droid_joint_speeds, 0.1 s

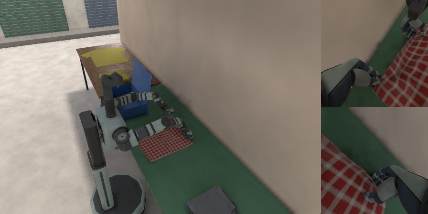R joints 103 2 32 62 27 -8 -10, 653 -93 22, -12 10 -99, 99 -6 -13, 35, tips 12 16 104, 18 63 105, 3 63 105, -11 63 102. L joints 75 30 117 87 71 41 -62, 611 117 116, 8 0 -100, -98 16 -8, 0, tips 12 -35 105, 18 -41 105, 4 -40 105, -11 -39 102. Torso joints 710. Base. Camera -162 -1161 1330, 37 71 -59, 89 -45 2

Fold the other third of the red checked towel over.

[0.00, 0.05, -0.03, -0.01, -0.04, -0.02, -0.04, 0.59, 0.000, 0.000, 0.000, 0.000, 0.000, 0.000, 0.000, 0.000, 0.000, 0.000, 0.000, 0.000, 0.00, 0.00, 0.00, 0.00, 0.00, 0.00, 0.00, 1.00, 0.000, 0.000, 0.000, 0.000, 0.000, 0.000, 0.000, 0.000, 0.000, 0.000, 0.000, 0.000, 0.000, 0.000, 0.000, 0.00]
